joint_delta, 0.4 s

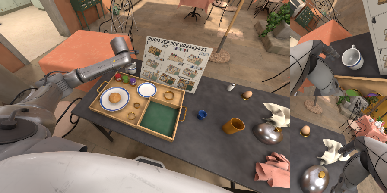R joints -19 78 10 127 43 -74 69, 463 -585 1007, 0 0 -100, 81 -59 0, 104, tips 9 -10 133, 26 112 135, 7 113 135, -11 43 72. L joints 42 48 -45 103 28 -88 75, 703 300 945, -1 0 -100, -91 -42 1, 99, tips 9 6 134, 26 -109 135, 7 -108 135, -11 -44 71. Torso joints 769. Base. Head 14 54. Camera 125 17 1457, 56 15 -81, 25 -97 0

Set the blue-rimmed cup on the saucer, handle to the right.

R499500501500501500500500t500500500i500501500m500500500r500500500 L566415490350460441587501t500501500m500500500r500500500 B500500500
